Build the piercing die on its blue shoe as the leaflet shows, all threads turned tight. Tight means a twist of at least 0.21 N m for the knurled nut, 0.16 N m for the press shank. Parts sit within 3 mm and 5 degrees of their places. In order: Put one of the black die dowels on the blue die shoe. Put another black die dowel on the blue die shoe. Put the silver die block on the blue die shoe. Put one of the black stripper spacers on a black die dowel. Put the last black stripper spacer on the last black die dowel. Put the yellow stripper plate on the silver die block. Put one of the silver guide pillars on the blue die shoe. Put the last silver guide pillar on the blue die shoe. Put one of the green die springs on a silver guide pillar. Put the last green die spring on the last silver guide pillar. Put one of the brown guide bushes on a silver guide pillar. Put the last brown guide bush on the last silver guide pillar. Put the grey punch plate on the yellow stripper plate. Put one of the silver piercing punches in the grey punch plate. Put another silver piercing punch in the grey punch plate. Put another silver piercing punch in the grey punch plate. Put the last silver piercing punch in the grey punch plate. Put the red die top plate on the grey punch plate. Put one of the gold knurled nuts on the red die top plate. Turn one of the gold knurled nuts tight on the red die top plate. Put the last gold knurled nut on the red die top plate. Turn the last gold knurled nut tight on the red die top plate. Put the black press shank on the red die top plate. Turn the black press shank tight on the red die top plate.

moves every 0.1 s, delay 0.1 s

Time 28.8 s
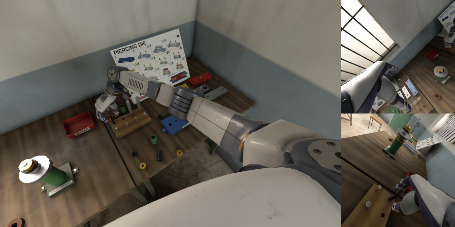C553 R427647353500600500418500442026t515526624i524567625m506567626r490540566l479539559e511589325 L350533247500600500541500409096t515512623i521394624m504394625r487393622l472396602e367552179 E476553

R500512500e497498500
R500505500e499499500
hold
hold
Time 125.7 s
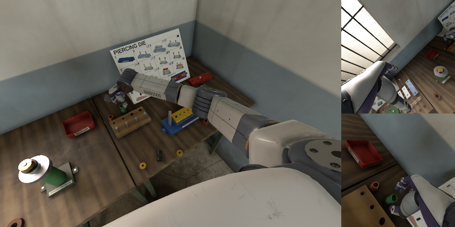C553 R434646374500600500418500557043t515517625i524575625m506576625r490540566l478539559e530593330 L350533247500600500541500409096t515512623i521394624m504394625r487393622l472396602e367551179 E476553

R500518503e498503497
R500515501
R500510500
hold
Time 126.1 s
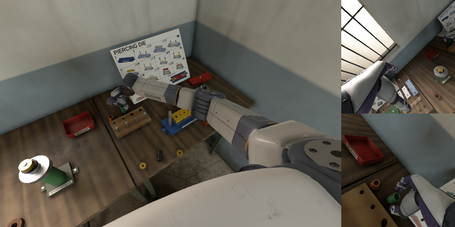C553 R434652375500600500418500558043t515517625i524575625m506576625r490540566l478539559e529594329 L350533247500600500541500409096t515512623i521394624m504394625r487393622l472396602e367551179 E476553

hold
hold
R500500500t500506500i500496500m500495500
hold
Rt500505500i500496500m500495500
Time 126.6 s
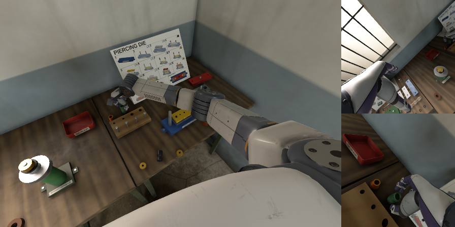C553 R434653375500600500418500558038t515520625i524573625m506573625r490540566l478539559e529595329 L350533247500600500541500409096t515512623i521394624m504394625r487393622l472396602e367551179 E476553

Rt500505500i500496500m500495500
Rt500505500i500496500m500495500
Rt500505500i500496500m500495500
Rt500505500i500496500m500495500
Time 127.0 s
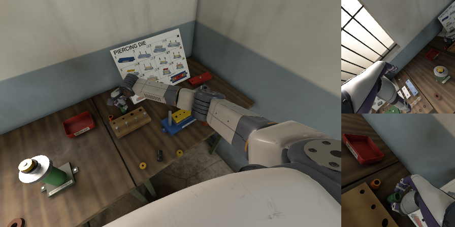C553 R434653375500600500418500558026t515526625i524568625m506567625r490540566l478539559e529595329 L350533247500600500541500409096t515512623i521394624m504394625r487393622l472396602e367551179 E476553

Rt500505500i500496500m500495500
Rt500500499i500496500m500499499
Rt500502499i499500500m500498499
Rt500507498i499499499m500497498
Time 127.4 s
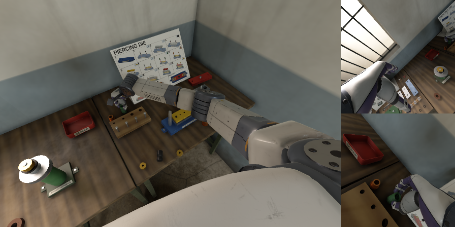C553 R434653375500600500418500558021t515528625i524564625m506564625r490540566l478539559e529595329 L350533247500600500541500409096t515512623i521394624m504394625r487393622l472396602e367551179 E476553

Rt501512498i499497499m500495499r500500497l501501498
R501492499t500510498
R504478498i500496499r500500497l501501497
R515467495r500500497
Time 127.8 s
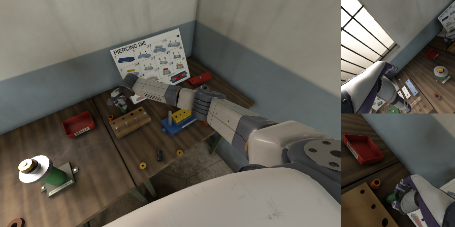C553 R434651375500600500418500558019t515530624i523565625m507564626r490540563l479540557e530595329 L350533247500600500541500409096t515512623i521394624m504394625r487393622l472396602e367551179 E476553

R531465489r500500497l500500498
R545469483t500509498i499495499m499494498r500500497l500500498
R552472480t501511497r500500497l500500498
R554474479i499494499l500501498
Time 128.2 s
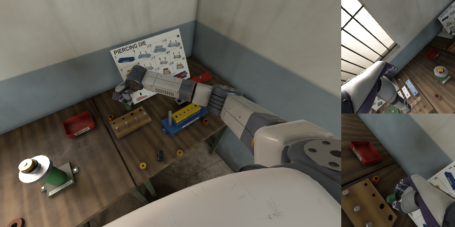C553 R446639370499600500418499558019t515530625i524565625m506563626r490540560l479540554e543593332 L350533247500600500541500409096t515512623i521394624m504394625r487393622l472396602e367551179 E476553

R553475479t501512497r500501498l500501498e557490499
R553475479m500494497l500501498e556486497
R553474479i499494498r500501499
R554475479
